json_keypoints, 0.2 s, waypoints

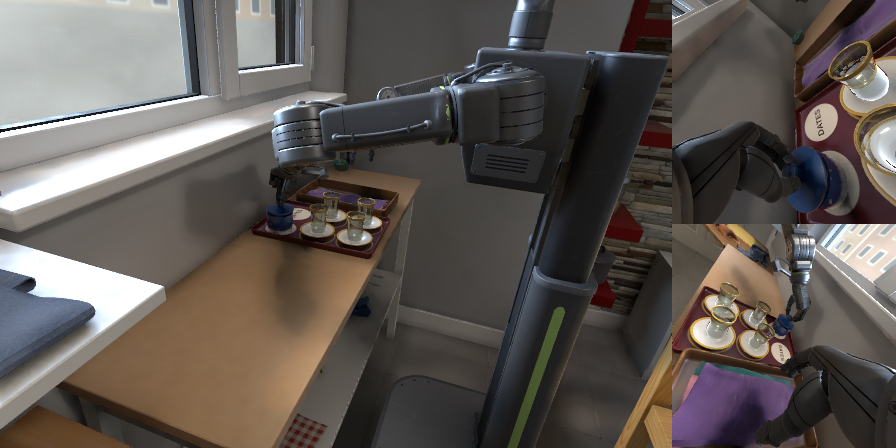R 436 -332 151, 0 0 -100, 57 82 0, 70, tips 13 -2 105, 20 80 106, 6 81 105, -8 34 55, -18 33 50. L 573 -50 94, 27 9 -96, -52 85 -6, 14, tips 13 -25 105, 20 -50 105, 5 -52 106, -9 -36 47, -18 -35 43. Base. Camera 107 874 514, 28 -86 -43, -94 -34 5
{"right": {"points": [436.2, -332.8, 271.2, 410.5, -369.2, 151.1, 462.0, -295.7, 151.3], "thumb": [12.6, -1.9, 104.7], "index": [20.2, 80.2, 105.6], "middle": [5.7, 80.7, 105.1], "ring": [-7.9, 33.8, 55.3], "little": [-17.7, 32.5, 49.9]}, "left": {"points": [541.3, -60.9, 208.9, 564.4, -35.6, 92.6, 581.9, -64.7, 94.7], "thumb": [13.4, -24.8, 104.5], "index": [20.1, -50.3, 104.9], "middle": [5.3, -52.3, 105.5], "ring": [-8.7, -35.9, 47.3], "little": [-18.3, -34.7, 43.0]}, "base": [0.0, 0.0, 0.000]}

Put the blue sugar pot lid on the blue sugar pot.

{"right": {"points": [436.2, -332.6, 271.2, 410.5, -369.0, 151.1, 461.9, -295.6, 151.4], "thumb": [12.7, -1.9, 104.7], "index": [20.2, 80.3, 105.6], "middle": [5.6, 80.1, 105.1], "ring": [-7.9, 33.8, 55.4], "little": [-17.6, 32.5, 49.9]}, "left": {"points": [541.5, -61.2, 205.1, 568.2, -41.9, 89.2, 578.6, -59.1, 90.5], "thumb": [13.4, -33.2, 102.4], "index": [19.5, -47.3, 104.0], "middle": [5.1, -47.3, 103.5], "ring": [-9.0, -35.3, 47.0], "little": [-17.9, -34.7, 42.9]}, "base": [0.0, -0.1, 0.000]}
